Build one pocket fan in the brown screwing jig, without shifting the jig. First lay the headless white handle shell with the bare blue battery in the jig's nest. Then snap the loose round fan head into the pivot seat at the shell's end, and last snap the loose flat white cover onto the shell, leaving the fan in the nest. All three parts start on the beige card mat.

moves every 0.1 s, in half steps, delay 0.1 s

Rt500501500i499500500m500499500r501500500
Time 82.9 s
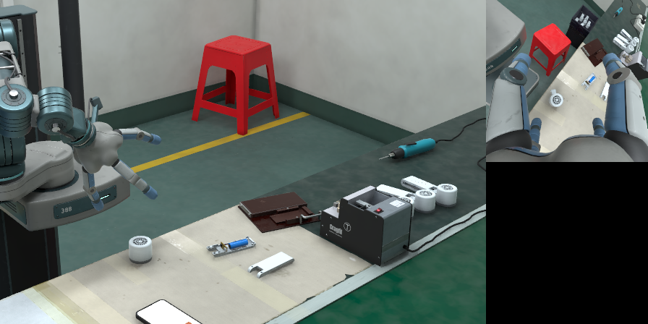C524 R444684639543573553565516426160t500407658i593500658m500593658r407500658e377617644

R510504502500502500500t500512500i488500500m500488500r512500500
R527508507498504501500
R550514515497514497500t500511499i489500499m500489499r511500499
R567520518496528491500t500511499i490500499m500490499r510500499
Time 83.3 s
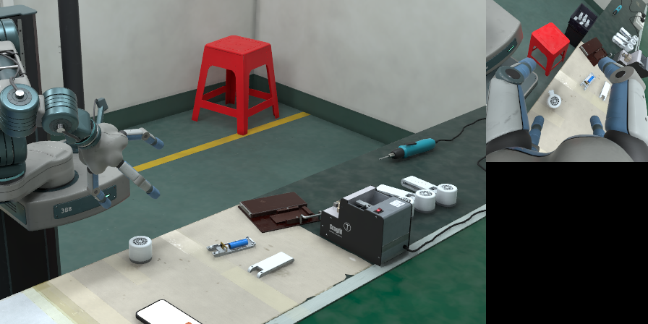C524 R448685640544573552563516424146t500418658i583500658m500583658r417500658e378616645

R579528524496540486500t500512500i489500500m500489500r511500500
R590536525496546482500t500513500i488500500m500488500r512500500
R597542525497548488500t500513500i488500500m500488500r512500500
R598546524498548501500t500512500i488500500m500488500r512500500
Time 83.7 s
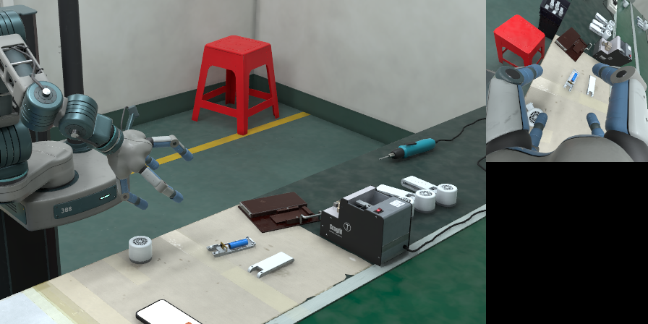C524 R469693645565569533536510407115t500435657i568500658m500568658r432500658e378614655

R601550525498544521500t500512500i488500500m500488500r512500500
R598550524499540542500t500512500i488500500m500488500r512500500
R591548523497536558500t500505500i488500500m500488500r512500500
R581548521495534568500t500505500i495500500m500495500r505500500
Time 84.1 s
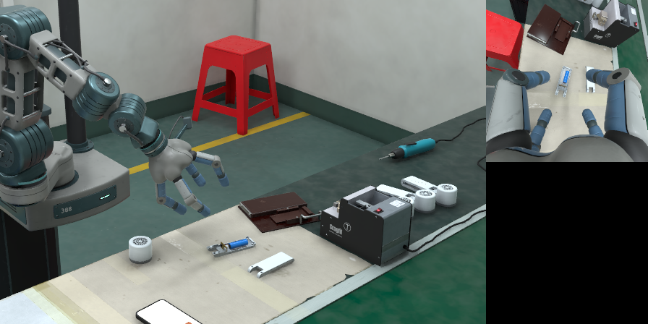C524 R489704649550585515506514401087t500448657i555500658m500555658r445500658e396614656

R574552518493534569500t500502500i495500500m500495500r505500500
R565554517490532566500t500505499i495500499m500495499r505500499
R552552514489526553500t500510498i485500497m500485497r515500497
R541548513490520537500t500504499i494500499m500494499r506500499
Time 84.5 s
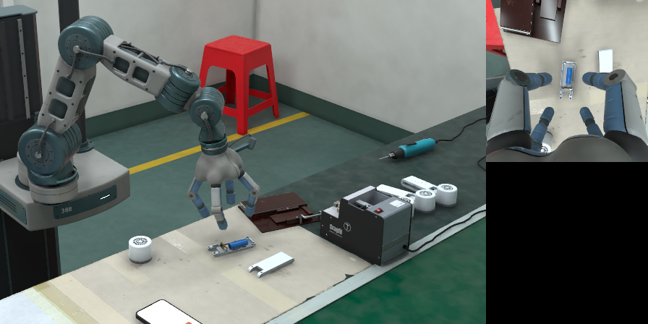C524 R501716652509599504480506402074t500454657i547500657m500547657r453500657e430620659

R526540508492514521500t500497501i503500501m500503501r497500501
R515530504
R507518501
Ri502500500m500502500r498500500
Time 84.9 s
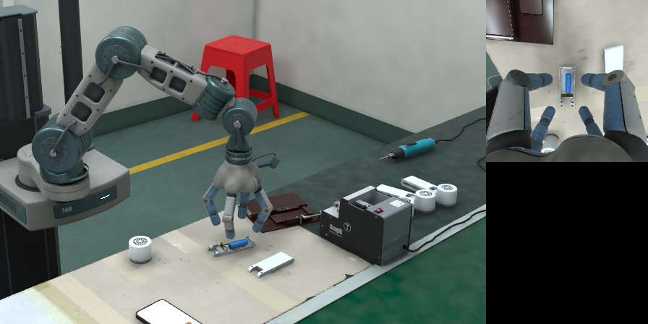C524 R505722653500600500473500404079t500451657i549500658m500549658r451500658e441624661

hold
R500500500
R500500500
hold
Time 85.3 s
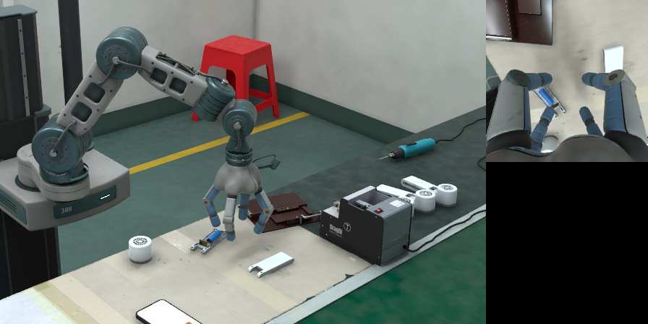C524 R505723653500600500473500404079t500451657i549500657m500549657r451500657e441624661

hold
R493496503500492500500
R480492509500480500500
R468492517500466500500e467492499
R457494521500452500500
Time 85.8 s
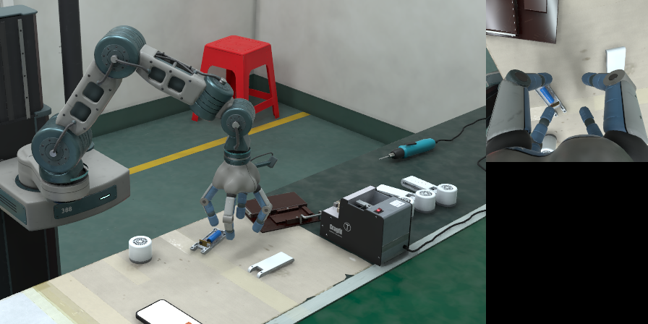C524 R502722655500600500483500401079t500451657i549500657m500549657r451500657e437623661

R453500521500446500500
R457506521501448502500
R466510517501460502500
R477510512501476502500
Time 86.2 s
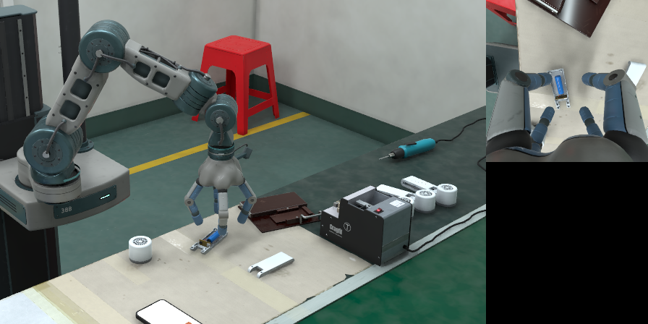C524 R493722659500600500520500402079t500451657i549500657m500549657r451500657e430621662

R485508507500488500500
R495504502
hold
hold
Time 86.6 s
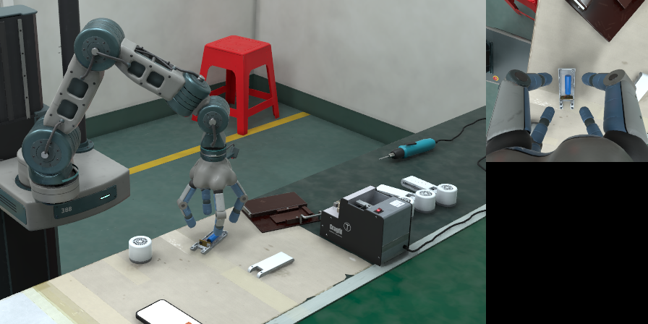C524 R491723660500600500528500404079t500451657i549500657m500549657r451500657e429620662

Rt500501500i499500500m500499500r501500500
R501510502t500505500i495500500m500495500r505500500
R501522502
R501530502501500502500t500505500i495500500m500495500r505500500
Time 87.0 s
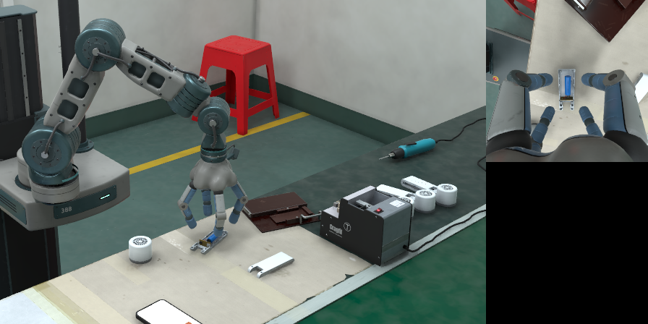C524 R491726661500600500528500404073t500455658i546500657m500546657r454500657e430621662

R500532500t500502500
R500530500t500506498i491500498m500491498r509500498
R498526501t500503499i496500499m500496499r504500499
R500518500t500500501i500500501m500500501r500500501
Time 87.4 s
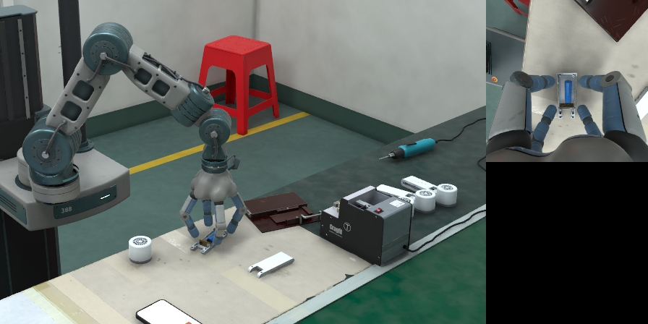C524 R491732661499600500528500404061t500460656i540500656m500540656r460500656e434623662

R500512500t500498501i503500501m500503501r497500501
hold
hold
hold
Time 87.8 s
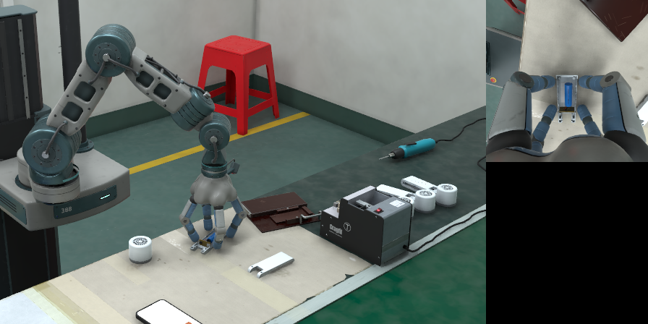C524 R491733661499600500528500404065t500458657i542500657m500542657r458500657e435623662

Rt500505500i495500500m500495500r505500500
hold
Rt500505500i495500500m500495500r505500500
Rt500505500i495500500m500495500r505500500
Rt500505500i495500500m500495500r505500500
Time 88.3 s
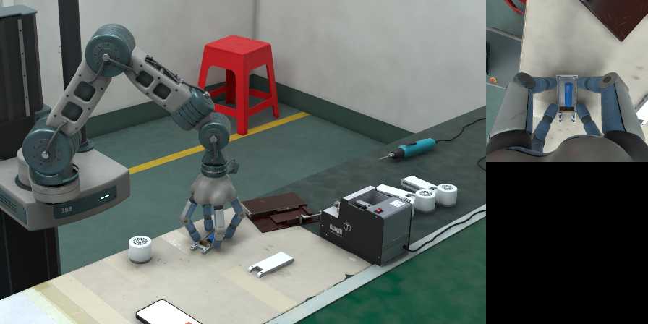C524 R491733661500600500528500404055t500463657i538500657m500538657r463500657e435623662

Rt500505500i495500500m500495500r505500500
Rt500505500i495500500m500495500r505500500
Rt500505500i495500500m500495500r505500500
Rt500505500i495500500m500495500r505500500
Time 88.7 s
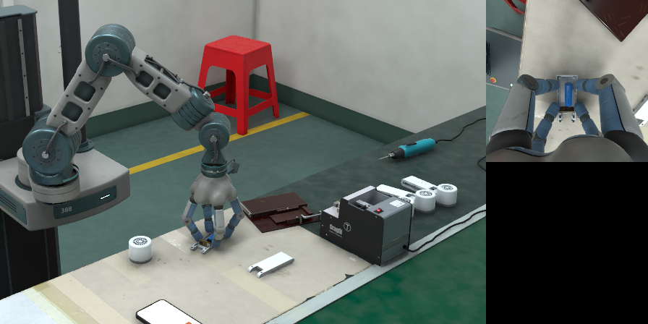C524 R491733661500600500528500404044t500469658i532500658m500532657r468500657e435623662

Rt500500499i499500500m500495500r502500500
Rt500505498i493500497m500493497r507500497
Rt500510496i486500494m500486494r514500494
Rt500514495i480500491m500480491r520500491
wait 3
R500482500
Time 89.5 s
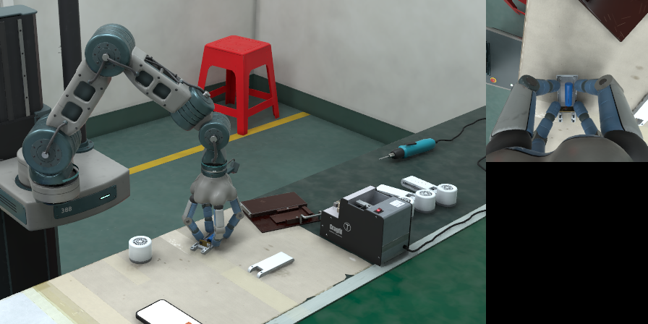C524 R491733661500600500528500404043t500469657i532500658m500531658r469500658e435623662

R502462499
R511436506502502499500
R525422513500506500500
R557426529500520500500
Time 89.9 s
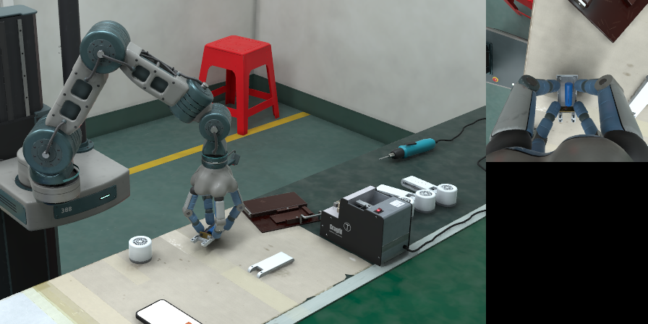C524 R492723661500600501527501404043t500469658i532500658m500531658r469500658e431620663

R586440545501534502500
R604464556501542502500
R610484560501542502500
R613498561500542500500
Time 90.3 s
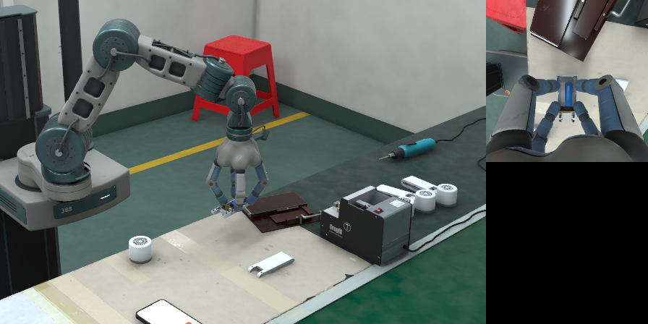C524 R510712671499600501503501400043t500469658i532500658m500531658r469500658e446624669

R611506558500542500500
R601516554500538500500e589554537
R588526546500532500500
R566538534499522498500
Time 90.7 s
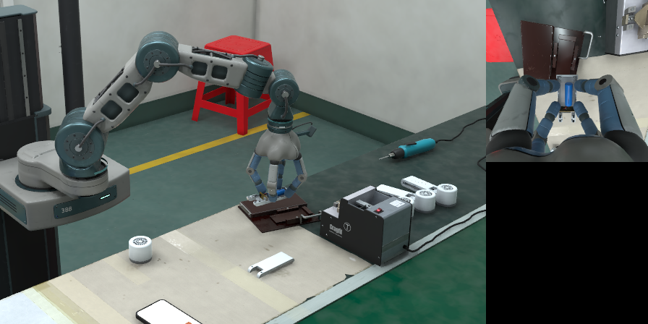C524 R530714682498600502477501403043t500469658i532500658m500531658r469500658e461632676

R543546522
R520544511501504497500
R507536501
R500522500
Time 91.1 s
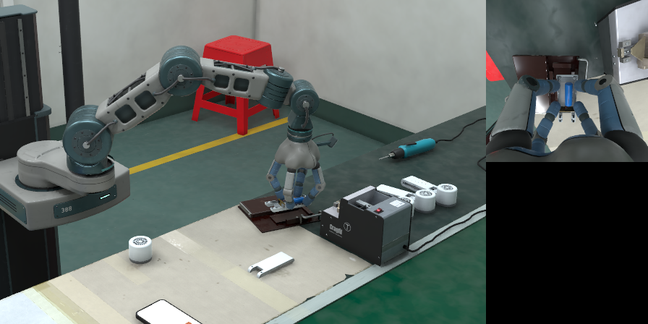C524 R540723687499600502466502406043t500469658i532500658m500531658r469500658e472641680

R498510501
hold
hold
R500500500
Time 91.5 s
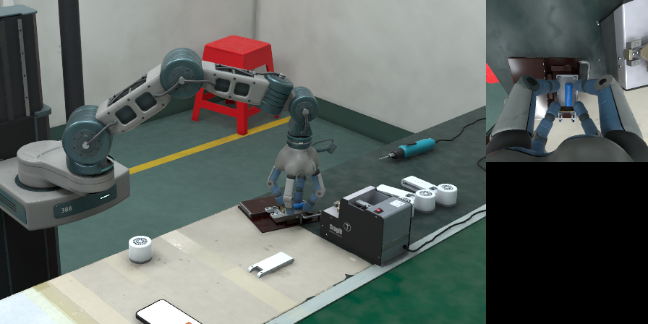C524 R540725687499600502467502406043t500469658i532500658m500531658r469500658e472641680

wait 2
R498502505
R494506511497500499500
R493506514
R495504513
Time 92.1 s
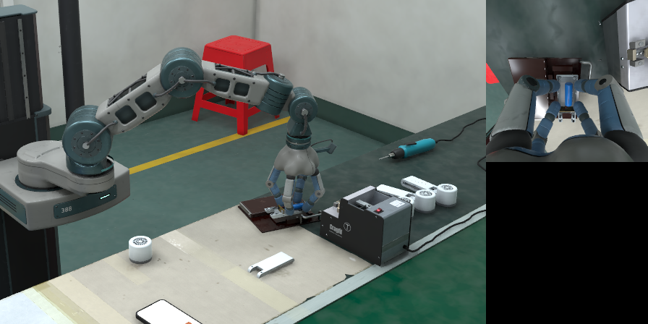C524 R540726689500600501467501406043t500469658i532500658m500531658r469500658e471640681

hold
hold
hold
R498506501500502500500
R496510500501504502500
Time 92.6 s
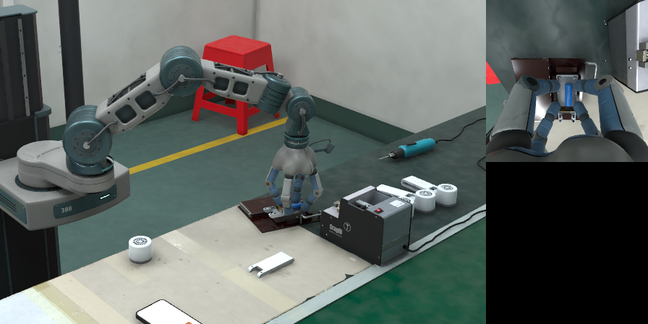C524 R539727690500600501466501406043t500469658i532500658m500531658r469500658e471640682

R497512499
R500510500
R500508500
R498506501t500513495i480500492m500481492r519500492
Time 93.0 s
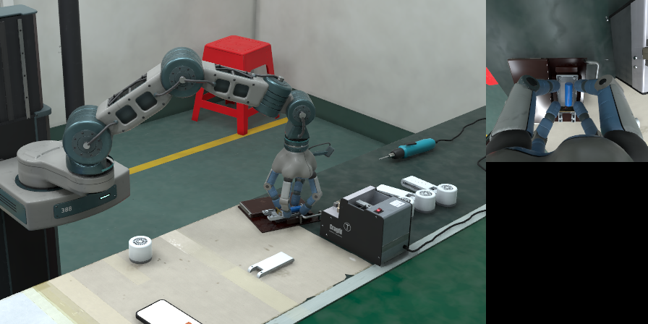C524 R539729690499600501465501406043t500469658i532500658m500531658r469500658e472641682

Rt500509496i486500494m500487494r513500494
Rt500500499i497500498m500498498r502500498
Rt500494500i505500500m500505500r495500500
Rt500493500i506500500m500507500r493500500
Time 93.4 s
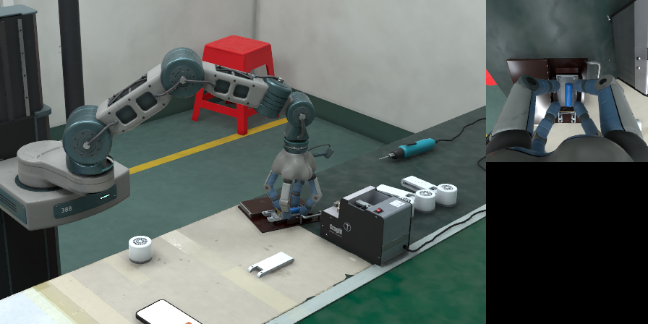C524 R539730690499600501465501406045t500468657i532500657m500532657r468500657e472641682

Rt500493501i507500501r493500501
Rt500497500i503500500r496500500
Rm500501500r499500500
Rt500501500
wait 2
R500480500
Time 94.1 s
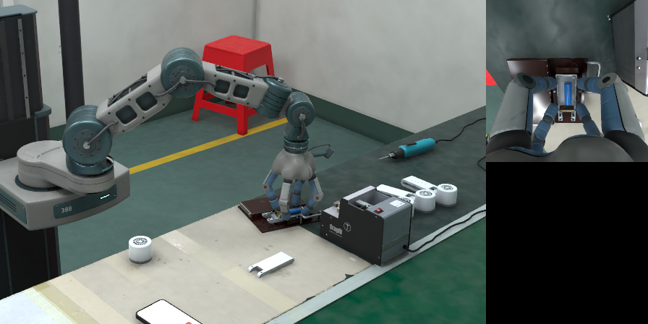C524 R539730690499600501465501406056t500463657i537500657m500538657r462500657e472641682

R497456499t500494500i506500500m500506500r494500500
R488432492499496494500t500488500i512500500m500512500r488500500
R473420484500488485500m500511500
R447422469498478466500r493500500
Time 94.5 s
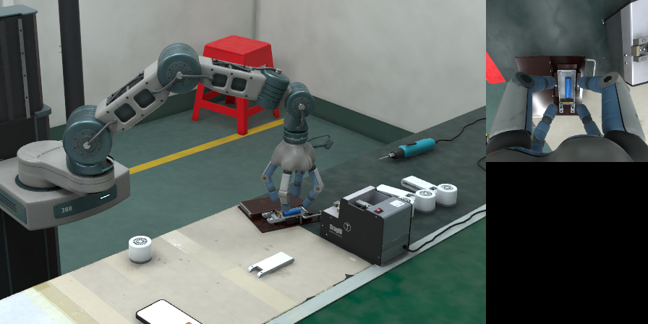C524 R537720689502600501467502406071t500455658i544500657m500545658r455500658e464634680

R420436457495470450500
R402458447491466441500
R396480444486466440500
R391496442483466446500
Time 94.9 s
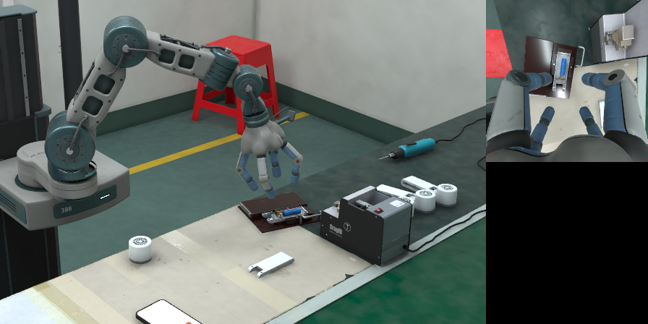C524 R522708679539592501490505401080t500451658i549500657m500550658r451500657e426617668

R385500439481468454500
R386502437479468468500
R386504437476468485500
R388502436476468504500
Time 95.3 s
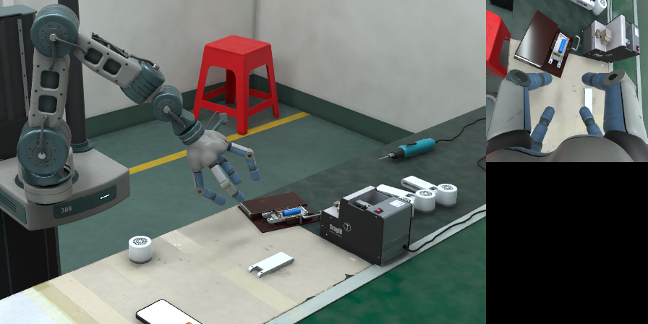C524 R501707668563577501511492401080t500451658i549500657m500550658r451500657e403613662

R391500437478470523500
R397500436479468540500
R402502438482468552500
R408508440486468561500
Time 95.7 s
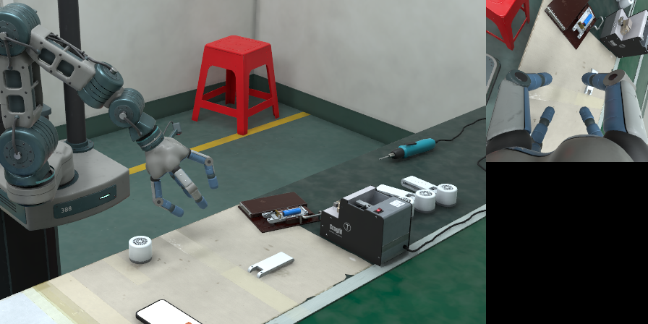C524 R475707653550587501540478411080t500451658i549500657m500550658r451500657e381613661

R412514445488468562500
R423526451493470558500e545504482
R434536460495474548500
R452546471498482534500
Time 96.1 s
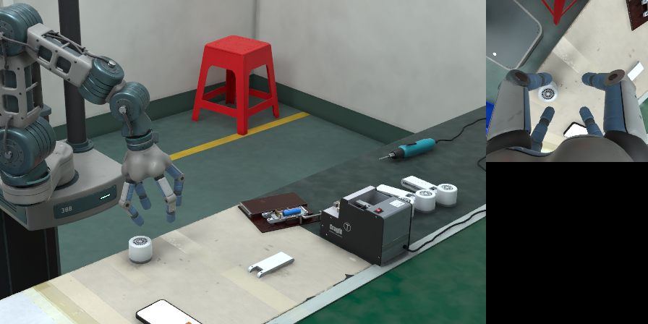C524 R458710643516599500563490423080t500451658i549500657m500550658r451500657e386613659

R475546483499490518500
R490538491500496509500
R497526497
R500514500
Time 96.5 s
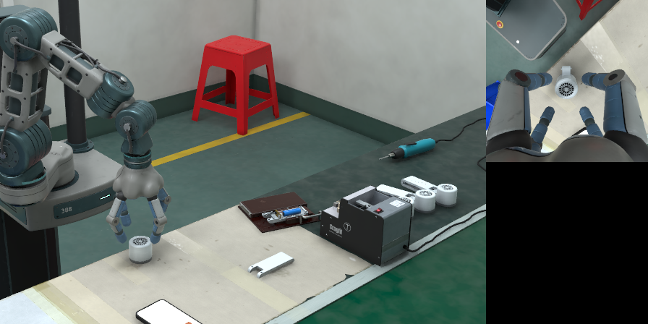C524 R451720638500600501571500430080t500451658i549500657m500550658r451500657e394614656

hold
hold
hold
R501512502t500505500i495500500m500495500r505500500
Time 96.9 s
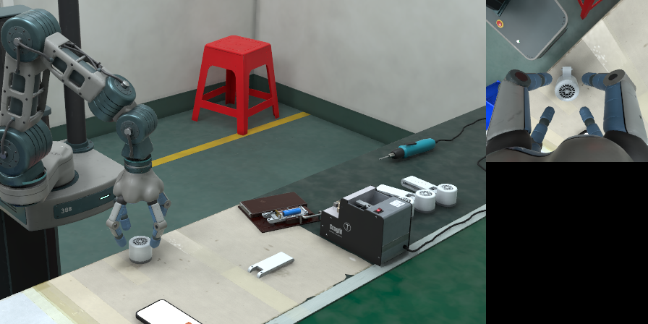C524 R451721639500600500571500429080t500451658i549500657m500550658r451500657e395615656

R499524503500498500500
R500530500t500505500i495500500m500495500r505500500
R500526500i497500499m500496499r504500499
R500522500t500510498i486500497m500485497r514500497
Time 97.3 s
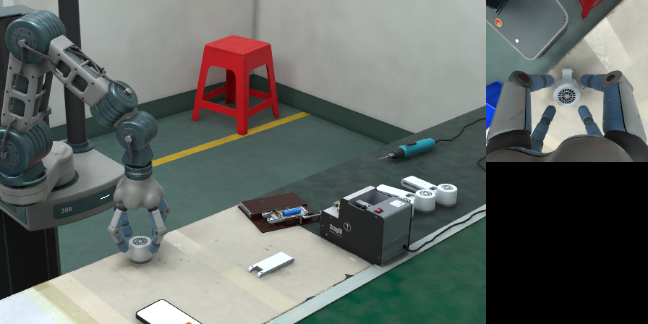C524 R451727639500600500572500430069t500456658i544500657m500545657r456500657e398615655

R500514500t500504499i494500499m500494499r506500499
Rt500499500i501500501m500501501r499500501
hold
R500500500t500503501i498500501m500497501r502500501
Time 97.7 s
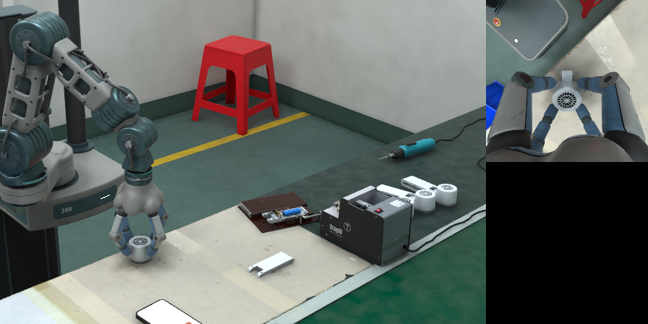C524 R451729639500600500572500430063t500458657i541500657m500540657r460500657e399616655

Rt500504500i496500500m500496500
Rt500505500i495500500m500495500
Rt500505500i495500500m500495500r505500500
Rm500495500r505500500
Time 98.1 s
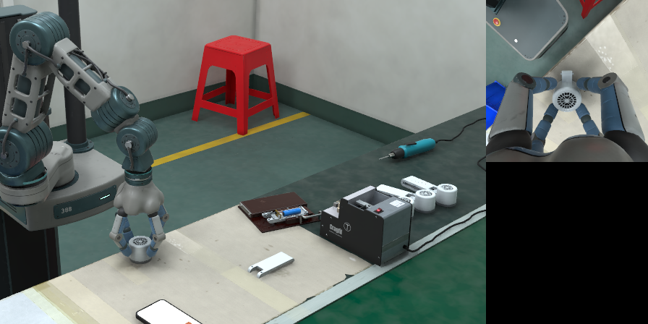C524 R451729639500600500571500430053t500464657i536500657m500536657r464500657e399616655

Rt500505500i496500500m500495500r505500500
Rt500501500i495500500m500499500r499500500
Rt500508497i487500495m500487495r513500495
Rt500517493i475500489m500474488r526500488
Rt500524489i465500482m500464481r537500481
Ri466500482
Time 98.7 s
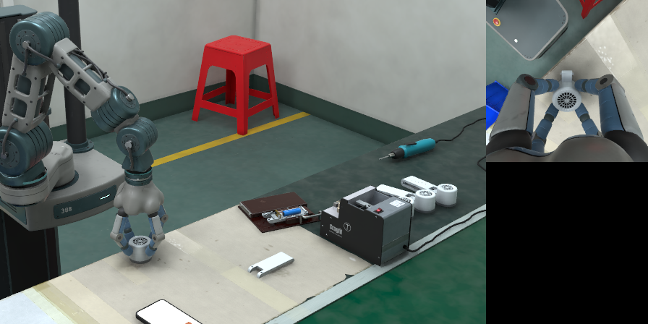C524 R451729639500600500571500430045t500468657i532500657m500532657r468500657e399616655

Rt500522490r535500482
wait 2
R500482500
R501462502
R512440508499502498500
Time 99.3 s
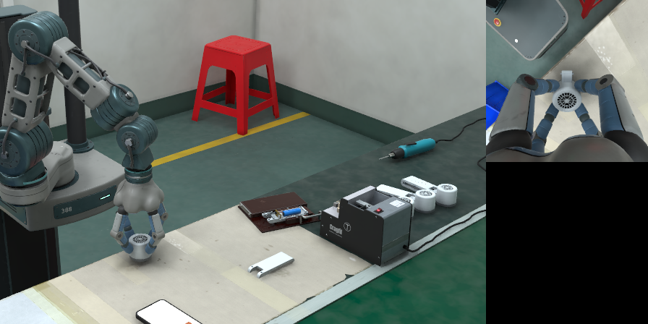C524 R451726639500600500571500430045t500468656i532500657m500532657r468500657e398615655

R527430516499506498500
R554434533497522499500
R579450550497540499500
R596470562497550497500
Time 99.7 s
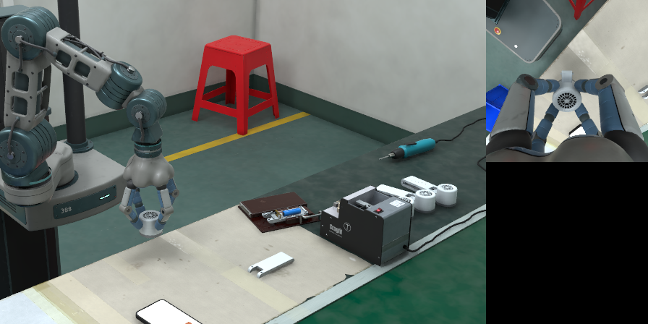C524 R459713644502600499563498422045t500468656i532500657m500532657r468500657e394614658

R598486563496554495500
R598494563496554495500
R601498564496554495500
R602500566497554493500
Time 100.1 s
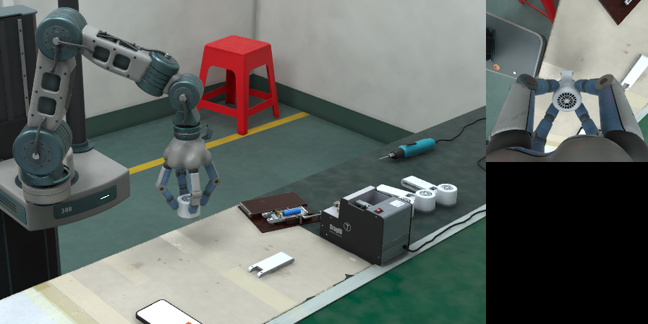C524 R482710659502600494524494403045t500468656i532500657m500532657r468500657e415615663

R599502565496554491500e584522531
R598506562496552491500
R595514561498550490500
R586526556499546492500
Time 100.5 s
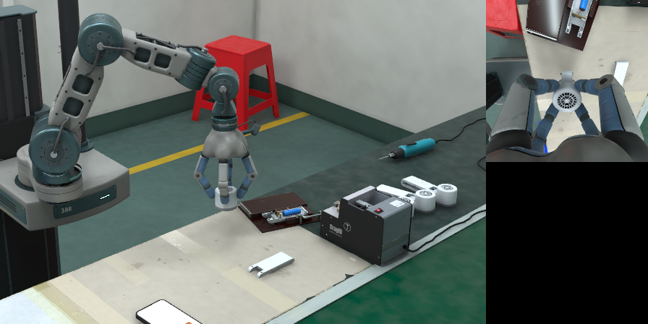C524 R503711672505599491485491402045t500468656i532500657m500532657r468500657e434621670

R571538545499538492500
R548548529499522494500
R527550516
R511542506499502498500
